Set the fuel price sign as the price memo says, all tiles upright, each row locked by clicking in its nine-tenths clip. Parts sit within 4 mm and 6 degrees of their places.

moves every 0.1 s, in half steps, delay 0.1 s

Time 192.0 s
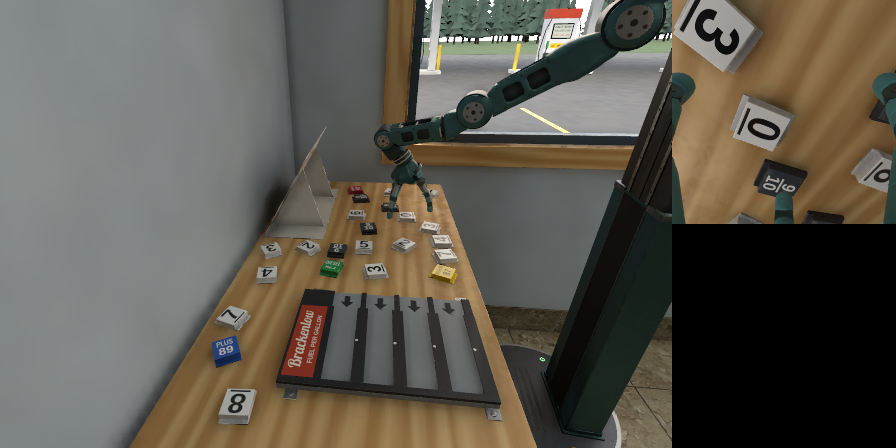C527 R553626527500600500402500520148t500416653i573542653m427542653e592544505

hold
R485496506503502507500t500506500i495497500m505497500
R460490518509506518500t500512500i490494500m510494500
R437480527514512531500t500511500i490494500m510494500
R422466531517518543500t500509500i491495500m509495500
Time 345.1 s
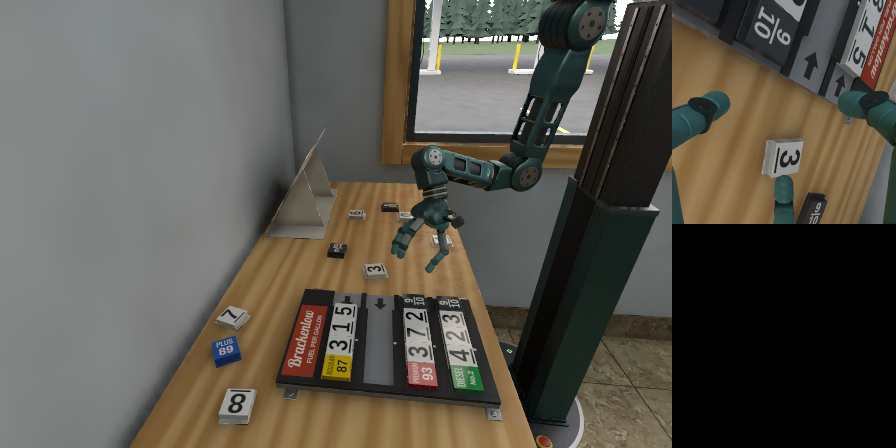C527 R542620448446575462416448516098t500443652i549528652m450529653e623581482

R507486619552476534500
R507494619560476523500
R505502618562476510500
R502508616563474500500
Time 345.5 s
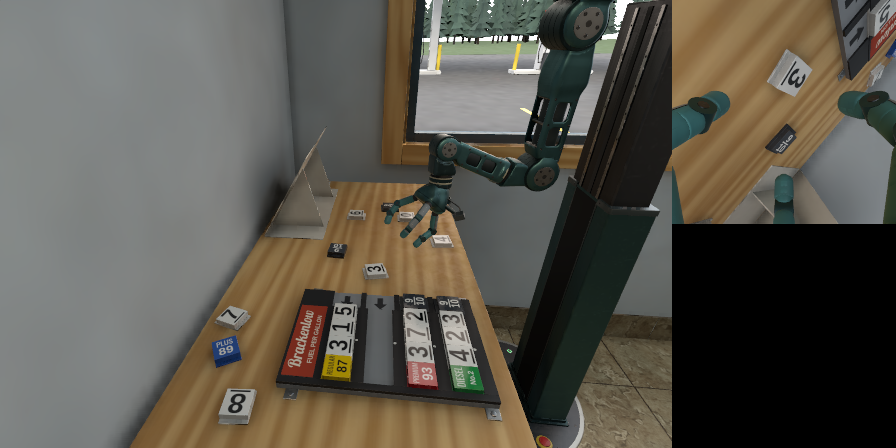C527 R543617470436573476429432482097t500443652i549528652m450529653e631581483

R502514616561472487500
R502518616558470478500
R502520616549468470500
R503520618543464464500
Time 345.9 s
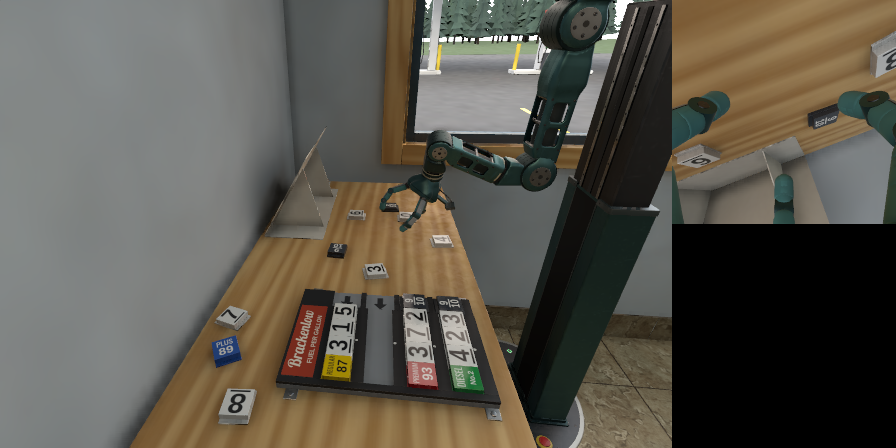C527 R543621496444583496435454440097t500443652i549528652m450529653e628581483

R501512619536460462500
R501504619527458460500
R502502621519456461500
R502504623513454462500
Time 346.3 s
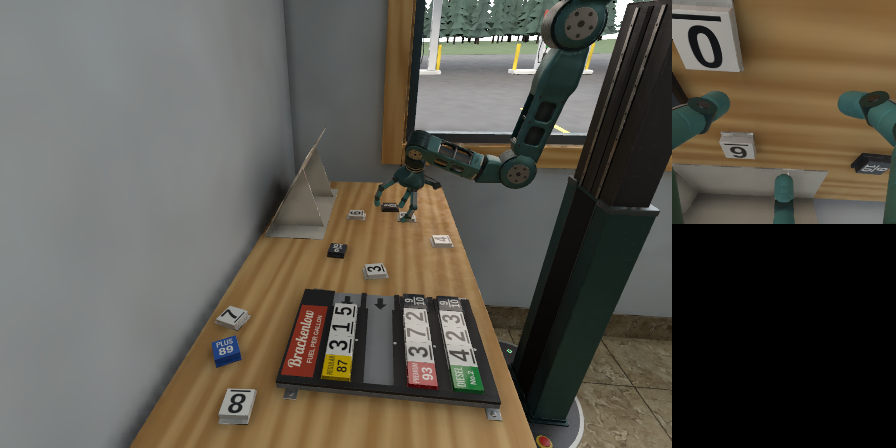C527 R544624525472596506453492412097t500443652i549528652m450529653e613579489

R504510622506452465500
R505516618499454469500
R504524593497466476500
R502528560498478486500
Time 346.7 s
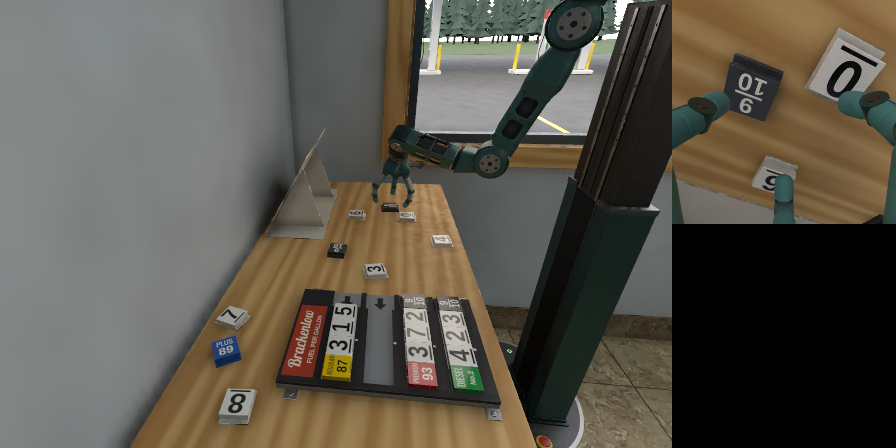C527 R545627550496600501485501401097t500443652i549528652m450529653e602574500

R503520529498488494500
hold
hold
hold
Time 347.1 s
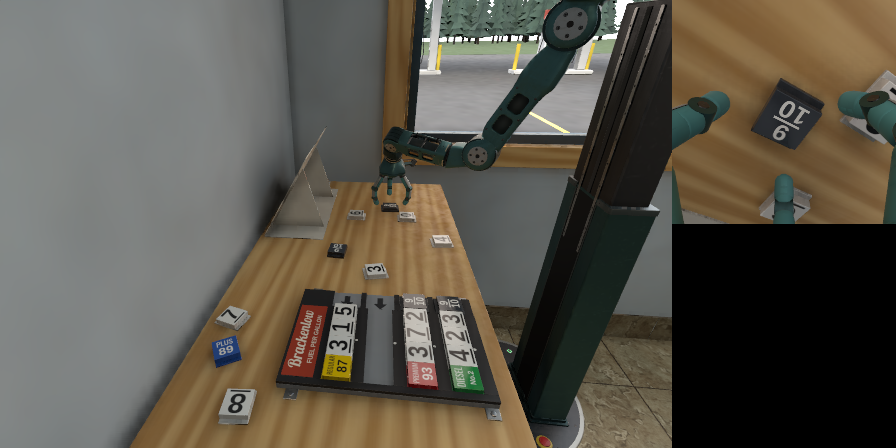C527 R546631555500600499493499400097t500443652i549528652m450529653e600573502

R498516501i497498501m502499500
R498532501t500506501i492495501m507496500
R497530499t500510500i489494500m510494500
R499518498t500511500i490494500m510494500
